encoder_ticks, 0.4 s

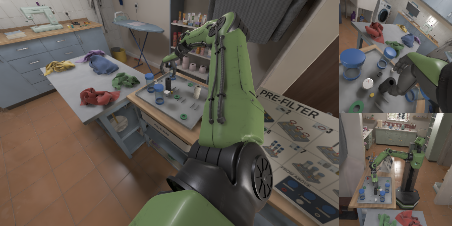R joints -46 124 55 48 112, 550 -559 138, 1 2 -100, 96 28 2, 51, tips 15 14 124, 23 80 125, 6 80 125, -10 40 66. Torso joints 581. Base. Head -49 48. Camera 102 -59 514, 44 -50 -75, -75 -66 0
1524,3459,2674,2592,3328,51,15,14,124,23,80,125,6,80,125,-10,40,66,581,0,0,2048,1494,2599

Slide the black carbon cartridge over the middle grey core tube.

1501,3470,2666,2559,3362,52,15,13,124,23,80,125,6,80,125,-10,40,66,581,0,0,2048,1494,2599
